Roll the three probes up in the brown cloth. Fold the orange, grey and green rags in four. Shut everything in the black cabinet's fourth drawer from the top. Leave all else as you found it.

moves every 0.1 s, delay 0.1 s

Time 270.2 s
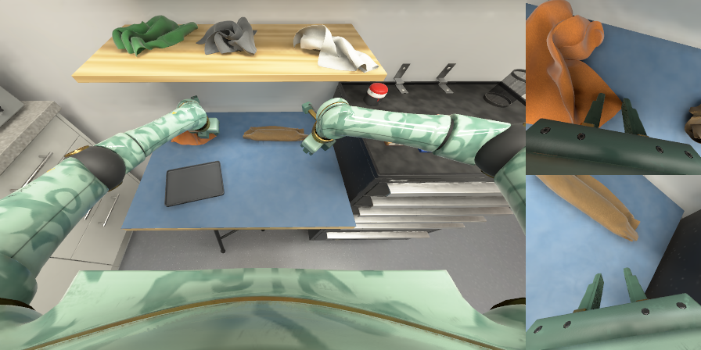C558 R544618354500591541571471565037e603553293 L444636389499586550600501500031e418570297 E500558

hold
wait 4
L499502499500500500496
L498502499
L497503500499500500494
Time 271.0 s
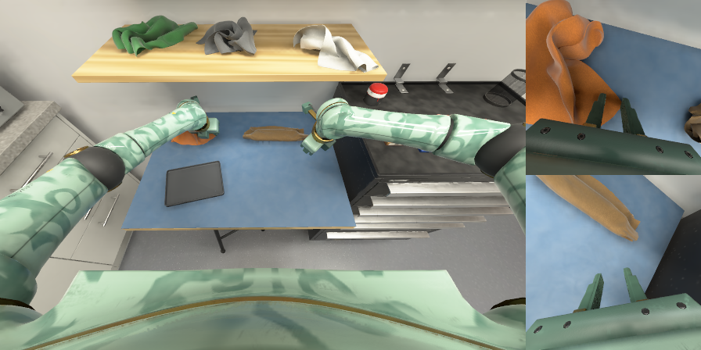C558 R544618354500591541571471565037e603553293 L444636389500586551600500500028e417570297 E500558

L496503500
L495502500500500501495
L494503500
L495503499500500500494
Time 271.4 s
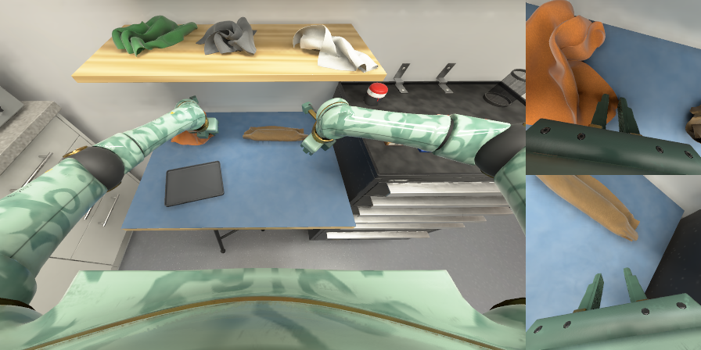C558 R544618354500591541571471565037e603553293 L443636389500586551600500500018e417570297 E500558

L494503499
L494503499499500501494
L493503499499499501494
hold
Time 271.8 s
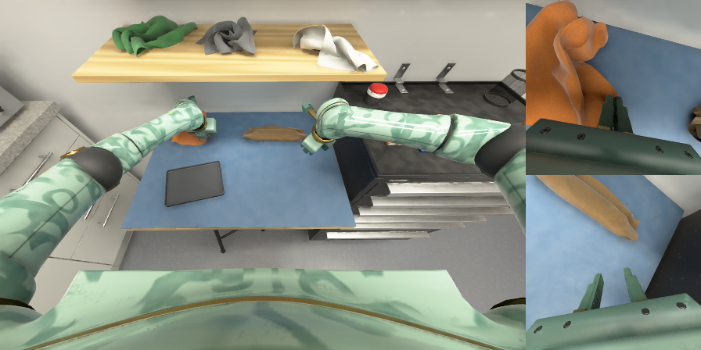C558 R544618354500591541571471565037e603553293 L442636389500586550600500499004e416570296 E500558

L496503499
hold
hold
R500499494500498499500 L497498496502500501500
R500498488499497498500 L498492492504500501500
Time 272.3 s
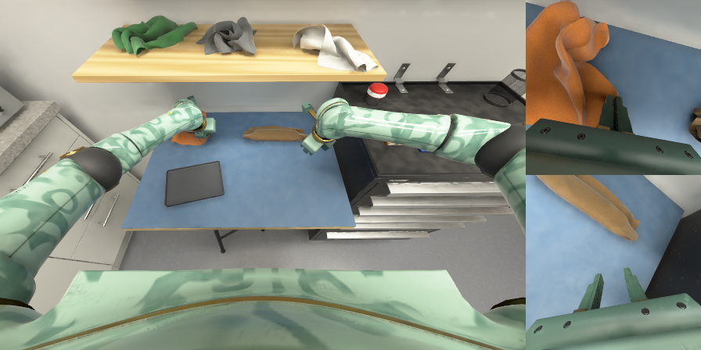C558 R544618353500591541570471565037e603553293 L441636389500586551600500500003e416570296 E500558

R499496482497495498500 L501484487506500500495
R499495479496493498500 L503480483508500500500
R500495480496492498500 L505479480507500500500
R500494482496492499500 L507481479506500500500
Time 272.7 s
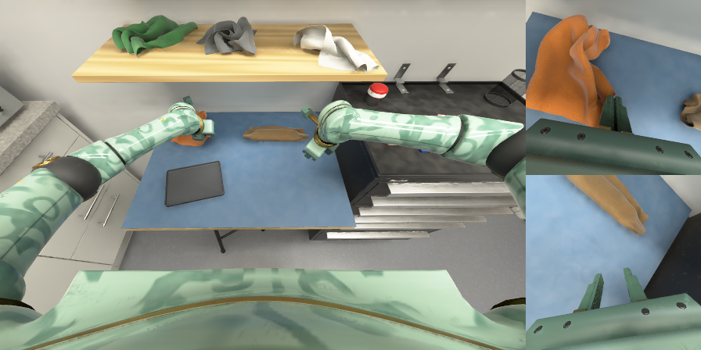C558 R543617346499593538564472572037e606552292 L442630383500581559600501500002e406571291 E500558

R500493484496492500500 L509483478505500500500
R500492485496492501503 L510484478505500500500
R501491486496492501500 L510484478505500500500
R501491487496492501500 L511484478505500500500
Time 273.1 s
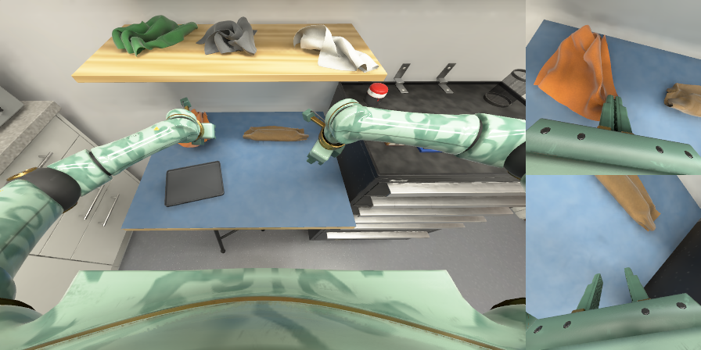C558 R543614339494595532555476580040e609549289 L446622373500576565600500500002e398572285 E500558

R500491488496492501500 L511484478505500500500
R500490488496492501500 L510483478504500500500e491499493
R500490488496493501500 L509483478502500498500e491496494
R499491489497493502500 L508482478500500496500
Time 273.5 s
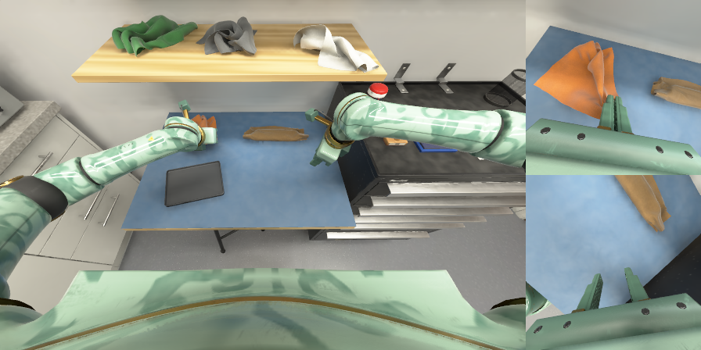C558 R544609334490596526545481587040e612547287 L450616364500572570600500500002e394572281 E500558

R498492489497493504500 L507482478499500495500
R498491490497493504500 L507481477498500494500
R498490490498493504500 L507480477497500493500
R498490491498493504500 L506480477497500493500
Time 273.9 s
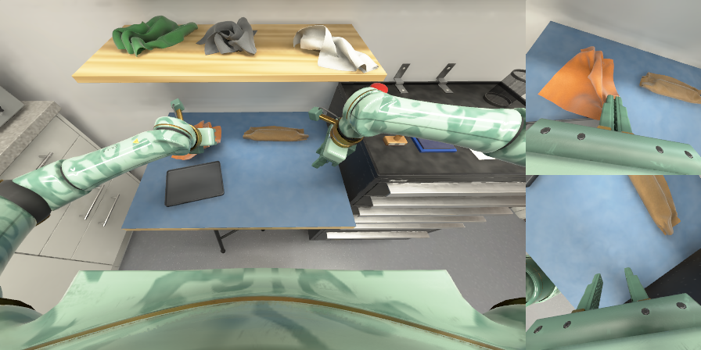C558 R543606330482596521537487592040e615545285 L453608354506572569600492500002e390571278 E500558

R499491491498493504500 L506479479498501493500
R499491491498493504500 L506478480498501493500
R498491491498493505500 L506477481497500493500
R498491492497493505500 L507477483497500494500
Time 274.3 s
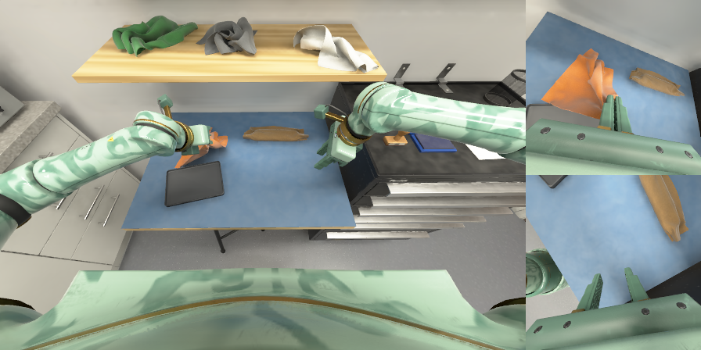C558 R542602326475595516527491596040e618544282 L456599345514574566598482500002e385568276 E500558

R498492493498493504500 L507476487497501493500
R498492493499493504500 L507476489496502493500
R498492493499494505500 L507475490495502492500
R498493493499495505500 L508473491494502492500
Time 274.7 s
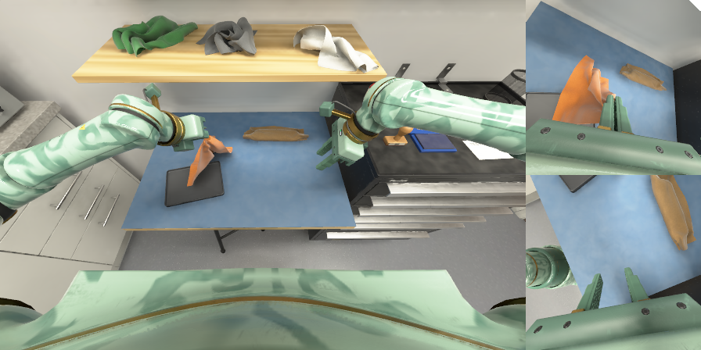C558 R541599323467594511518495598040e620544280 L459589340522575562596472499002e383563276 E500558

R498493493499495505500 L508471492494503491500
R498493493499495505500 L508470492494503491500
R497493494499495505500 L508470493494503491500
R497493494499495505500 L508470493494503491500
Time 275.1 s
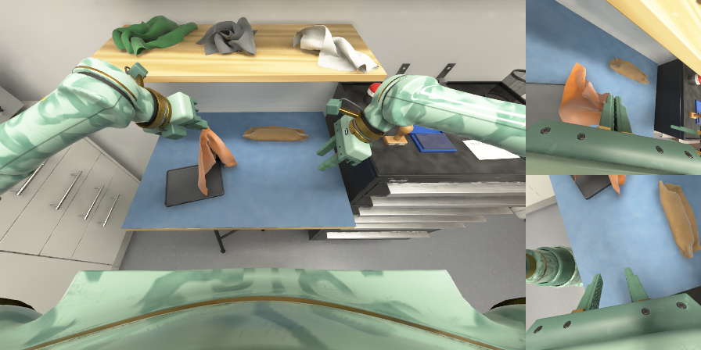C558 R540596320460591507511497599040e623544277 L462577336534577555592460499002e381557277 E500558

R497493494499495505500 L508470493494503491500
R497494495499495505500 L509470493494503491500
R497494496499495505500 L510472493494503491500
R498494496500496505500 L511474494495503492500
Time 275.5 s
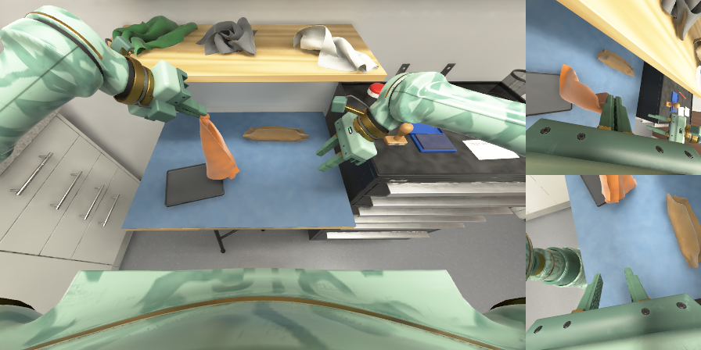C558 R539593318453588502504499600040e624544276 L466564334546576546586448499002e380551279 E500558

R498495496500497505500 L513476494495503492500
R497495497500499504500 L515478493496504492500
R497495498500500504500 L518478493496504492500
R498496498500500504500 L520478493496504492500
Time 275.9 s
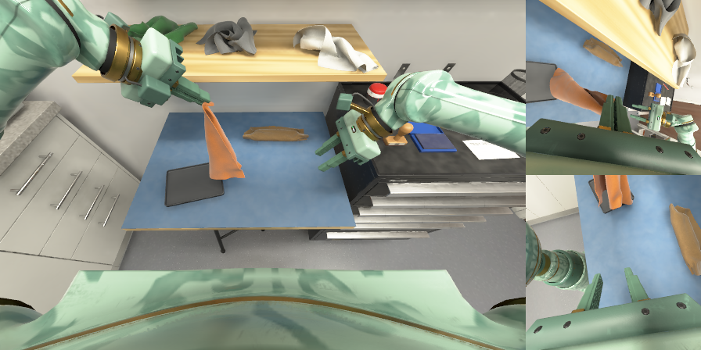C558 R538591317447585501500499600040e625544274 L471554331557573538579439499002e382548282 E500558

R498496498500500504500 L523479493496503492500
R497496498500500504500 L525480493496503492500
R497496498500500504500 L527481493496504491500
R497496499500500504500 L527483493497504492500
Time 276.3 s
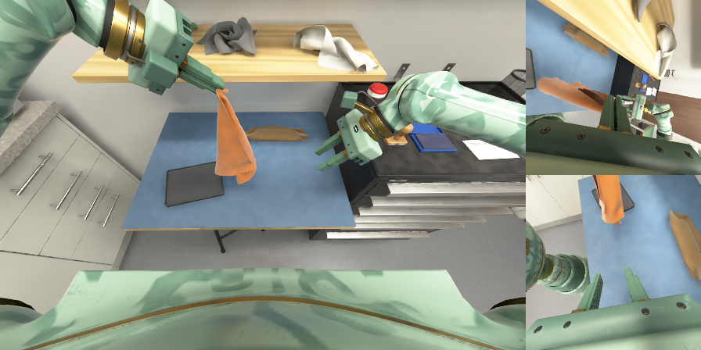C558 R537589316442582501500499600040e626545272 L481546328567568531571430500002e386545287 E500558

R498497499500500504500 L522486494498503493500
R499498499500500503500 L516490496498502495500
L509494498
L503498499
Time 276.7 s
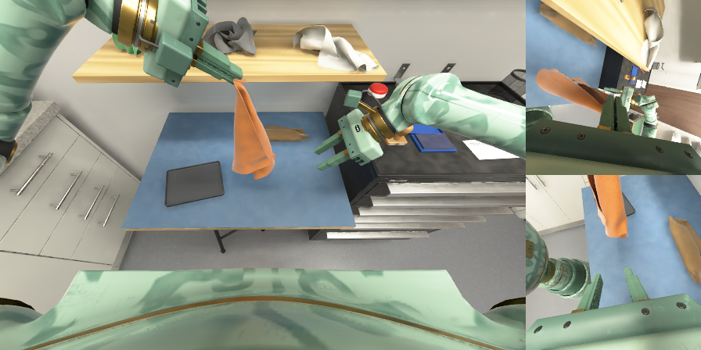C558 R536588316438579501500499600040e626545271 L490540326573563526565424500002e392545292 E500558

hold
hold
hold
hold
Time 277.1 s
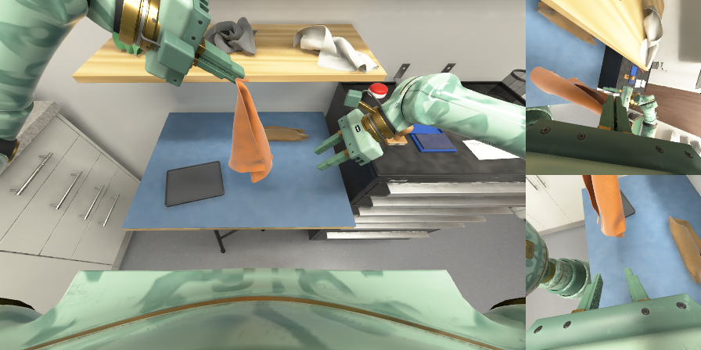C558 R536588316438579501500499600040e626545271 L490540326573563526565424500002e392545292 E500558

hold
hold
hold
hold
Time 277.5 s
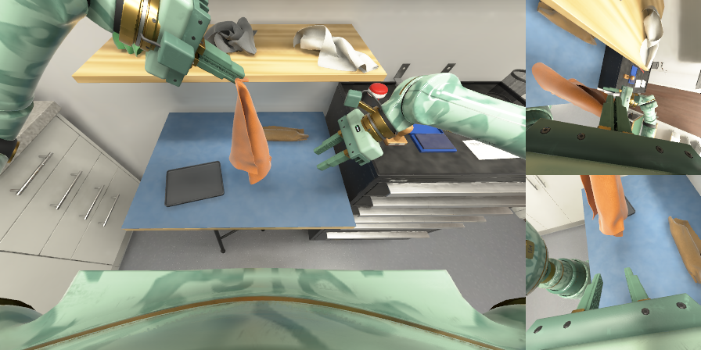C558 R536588316438579501500499600040e626545271 L490540326573563526565424500002e392545292 E500558

hold
hold
hold
hold
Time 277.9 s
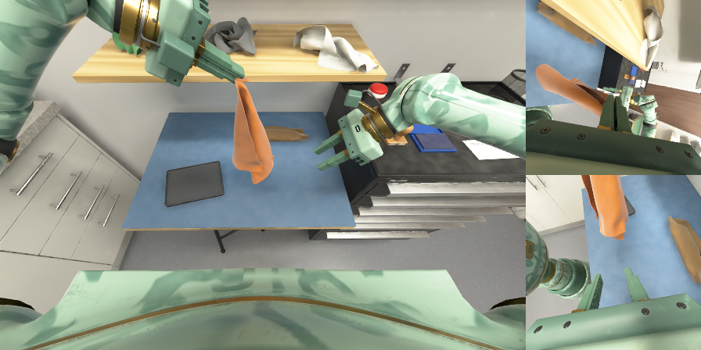C558 R536588316438579501500499600040e626545271 L490540326573563526565424500002e392545292 E500558

hold
hold
hold
hold
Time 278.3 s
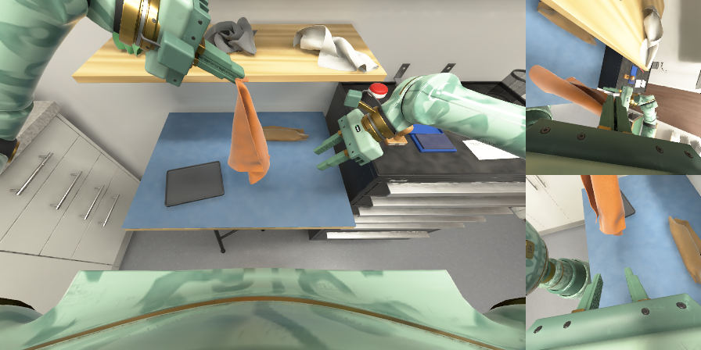C558 R536588316438579501500499600040e626545271 L490540326573563526565424500002e392545292 E500558

hold
hold
hold
hold
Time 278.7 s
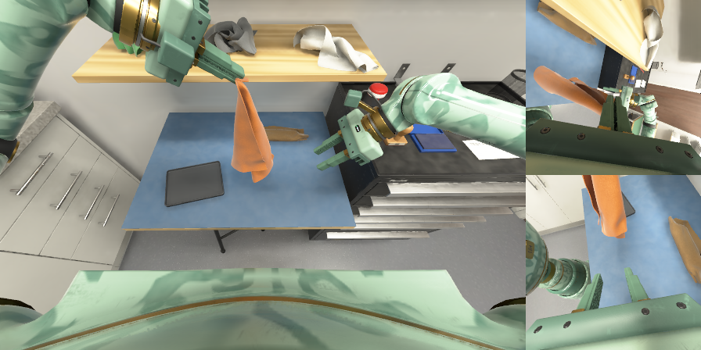C558 R536588316438579501500499600040e626545271 L490540326573563526565424500002e392545292 E500558

hold
hold
hold
hold
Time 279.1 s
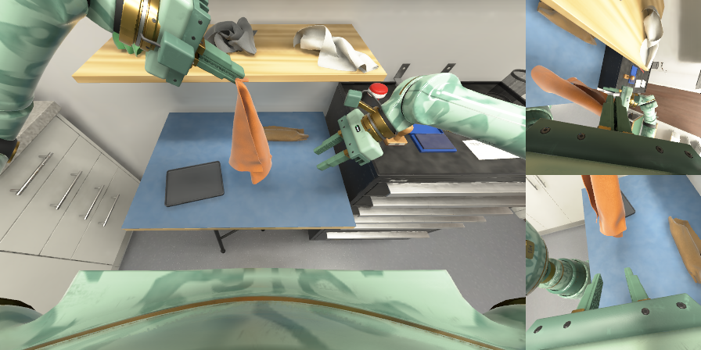C558 R536588316438579501500499600040e626545271 L490540326573563526565424500002e392545292 E500558

hold
hold
hold
hold
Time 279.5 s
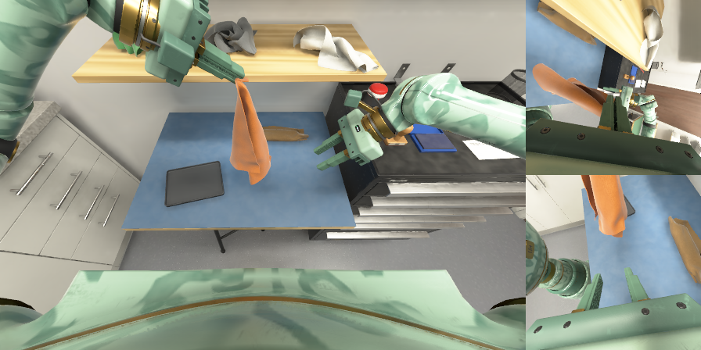C558 R536588316438579501500499600040e626545271 L490540326573563526565424500002e392545292 E500558

hold
hold
hold
hold
hold
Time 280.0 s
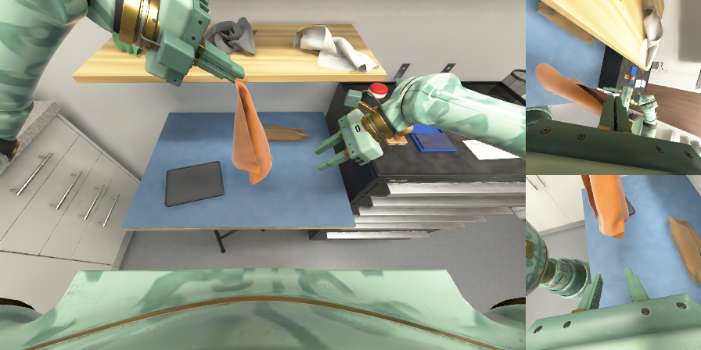C558 R536588316438579501500499600040e626545271 L490540326573563526565424500002e392545292 E500558

hold
hold
hold
hold
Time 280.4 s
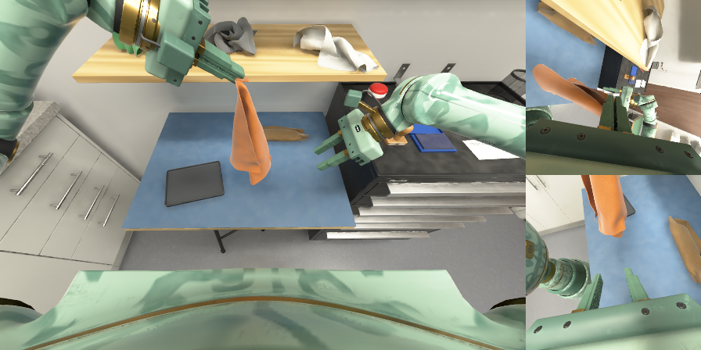C558 R536588316438579501500499600040e626545271 L490540326573563526565424500002e392545292 E500558

hold
hold
hold
hold
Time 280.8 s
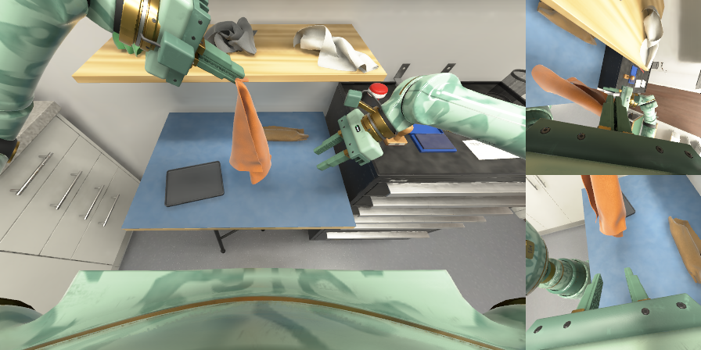C558 R536588316438579501500499600040e626545271 L490540326573563526565424500002e392545292 E500558

hold
hold
hold
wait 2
R499499499500500501500 L500499499501502501500
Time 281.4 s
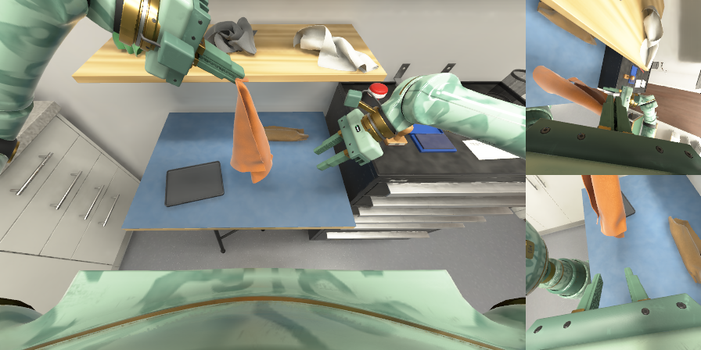C558 R536588316438579501500499600040e626545271 L490540326573563526565424500002e392545292 E500558

R498499499500500502500 L499498499502504502500
R497500499500500503500 L499498499503506503500
R496500499500500503500 L498498499505508505500
R495500499500500504500 L498497499505509506500
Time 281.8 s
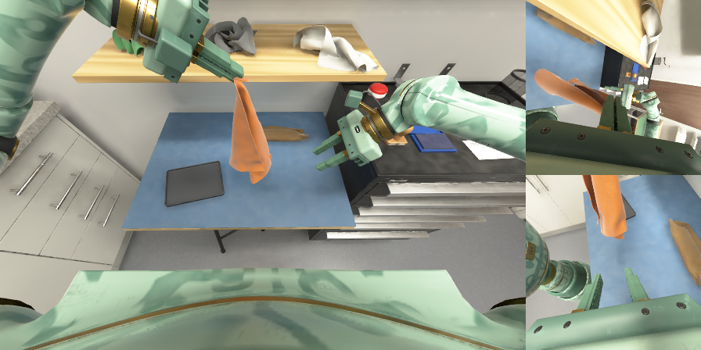C558 R535588316436577501500499600040e627546271 L490540326573565523567427492002e393544293 E500558

R495500498500500504500 L498497500505509506500
R496500498499500504500 L498497500505509506500
R496500499500500504500 L498497499505509506500
R495500499500500504500 L498497499505509505500
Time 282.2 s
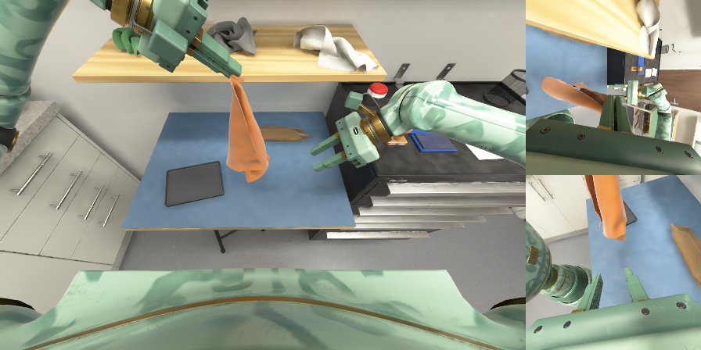C558 R533589316432573500500500600040e627547270 L489539326570569518572434478002e395541295 E500558

R495500498500500504500 L498498499505509505500
R495500498500500504500 L498498499506509506500
R496500498500500504497 L498498499506508506500
R496500498500500504500 L499498499505509506500
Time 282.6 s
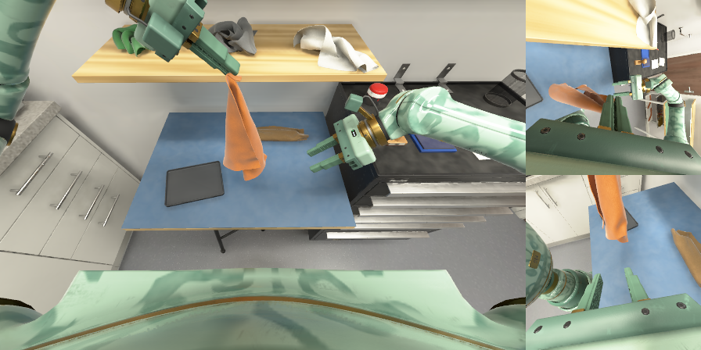C558 R531589315428569500500500600040e627549269 L488538326566574515573442463002e396539296 E500558

R496500498500500504500 L499498499505509506500
R495500498500499504500 L498498500505509506500
R495500498500500504500 L497498500505509506500
R496500499500500503500 L498497499505509505500
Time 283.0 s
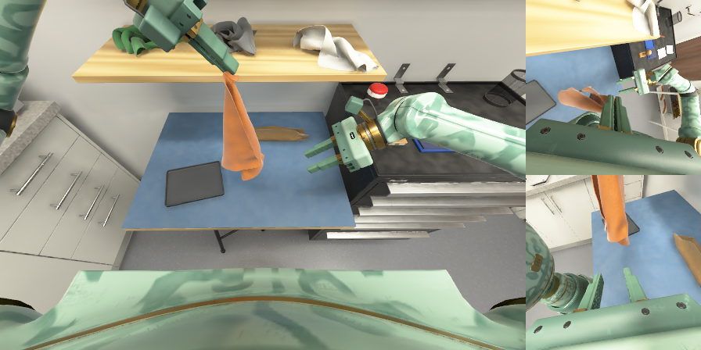C558 R529589315424565500500500600037e627550269 L487537326561578512572452449002e398536297 E500558

R496500498500500504500 L498498499505509505500
R495500498500500504500 L498498499505508506500
R496500498500500504500 L498498499505508506500
R496500498500500504500 L498499499505509506500e507497504
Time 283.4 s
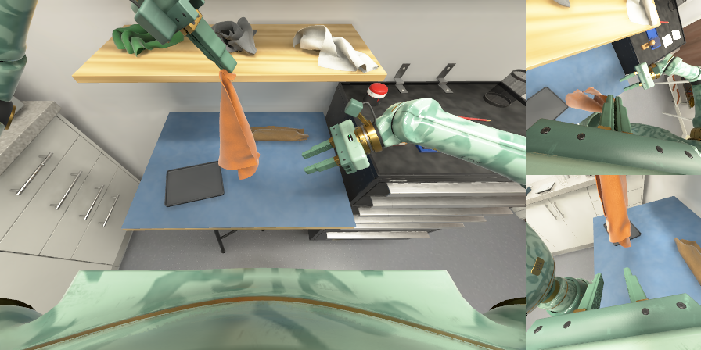C558 R527589314420560500500500600037e627552268 L487536326556582511568461438002e400533299 E500558

R496500498500500504500 L499499500505510505500
R495500498500500504500 L499498500505510505500
R495500498500500504500 L498498499504510504500
R496500498500500504500 L498498498504510504500
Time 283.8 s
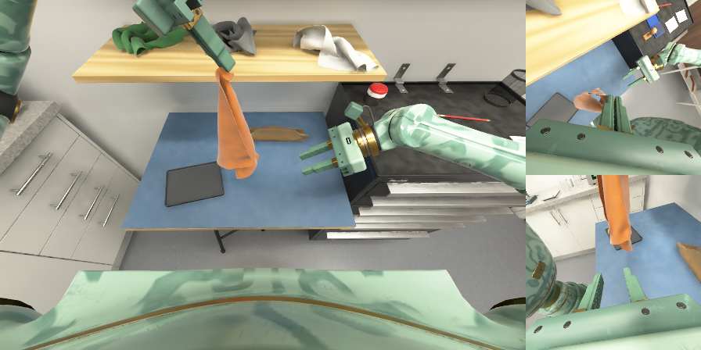C558 R525589313417556500500500600037e626554267 L486536326552585509560471426002e403532300 E500558

R496500498500500504500 L498499499504510504500
R496500498500500504500 L499499499503511504500
R496500498500500504497 L499498499503511504500
R495500498500500505500 L498498499503510504500
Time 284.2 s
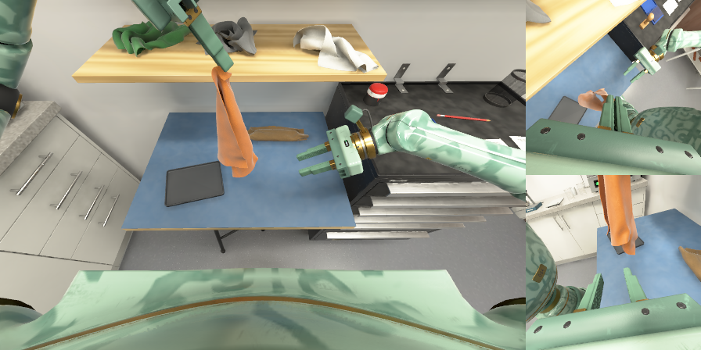C558 R524590313414551500500500600037e626556267 L485536325548588505549478416002e404530301 E500558

R495500498500500505500 L498499499504510504500
R496501498500500504500 L499499499504511504500
R496500498500500504500e500502500 L499499499503511504500
R496500497500500504500 L498498499503510504500
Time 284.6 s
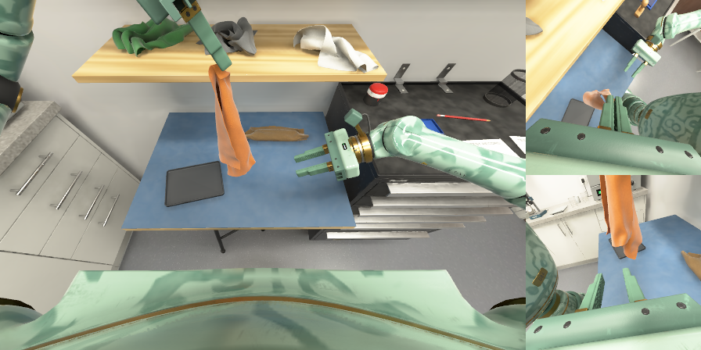C558 R522590312411545500500500600034e626558266 L485535325543590503537485408002e406528302 E500558

R496500497500500504500 L498498499504510504500
R496500497500500504500 L499499499504511504500
R495500498500500504500 L499499499503511504500
R495500498500500505500 L499499499503510503500
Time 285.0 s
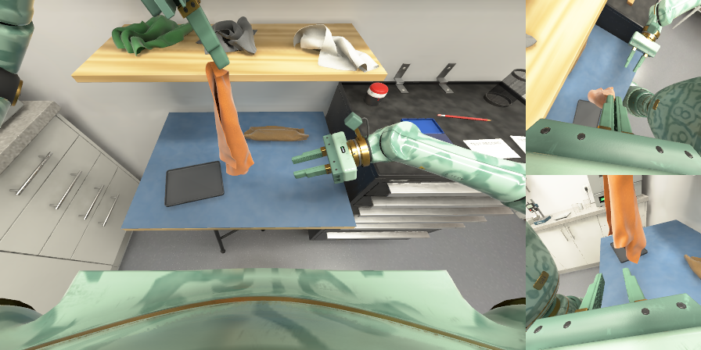C558 R520590311408540499499500600034e626559265 L484535325538592501522492403002e408526303 E500558

R496500498500500505500 L498499499503510503500
R496501497500500504500 L498499499504510504500
R496500497500500504500 L499499499504510504500
R497500498500500503500 L499499500503509503500
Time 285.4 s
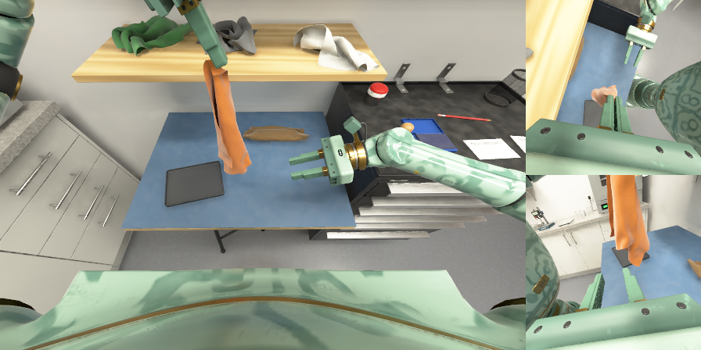C558 R518590310406534499499500600034e625562265 L483534325533594500508497400002e410524303 E500558

R498500498500500502500 L499499500502506502500
L499499499501503501500
hold
hold
